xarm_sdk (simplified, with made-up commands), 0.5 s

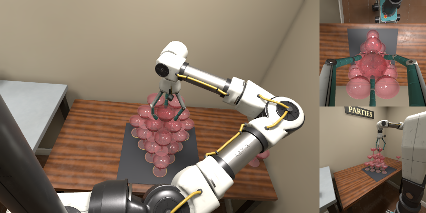R 483 -266 1077, 0 0 -100, 58 82 0, 80, tips 0 -46 199, 40 23 199, -40 23 200. Base. Camera -130 -147 1733, 71 -10 -70, -7 -99 7
arm.set_servo_cartesian([483.4, -266.2, 1076.9, 179.9, 0.0, 144.9])
arm.set_gripper_position(387)
arm.move_thumb(0.0, -46.2, 199.1)
arm.move_index(40.0, 22.7, 199.5)
arm.move_middle(-40.5, 22.5, 199.5)
base.move(0.0, 0.0, 0.0)

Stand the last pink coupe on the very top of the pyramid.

arm.set_servo_cartesian([482.4, -275.5, 1132.4, 179.8, 0.0, 144.9])
arm.set_gripper_position(426)
arm.move_thumb(0.0, -50.7, 199.1)
arm.move_index(43.0, 24.7, 199.4)
arm.move_middle(-43.4, 24.5, 199.5)
base.move(-0.1, 0.1, 0.0)
